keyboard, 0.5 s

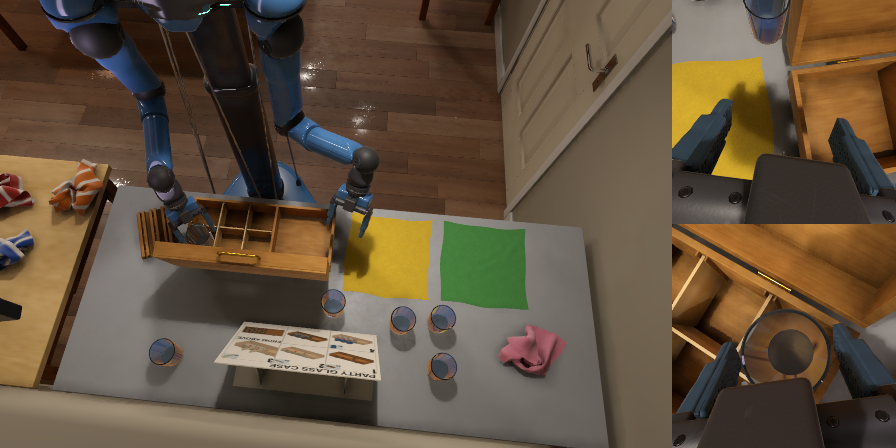R -442 1342 528, 32 82 -47, -82 0 -57, 89. L 29 1239 517, -23 82 -53, -91 1 41, 94. Base. Camera 2255, 0 92 39, 100 0 0

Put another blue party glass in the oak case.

R> a5 r15 w7
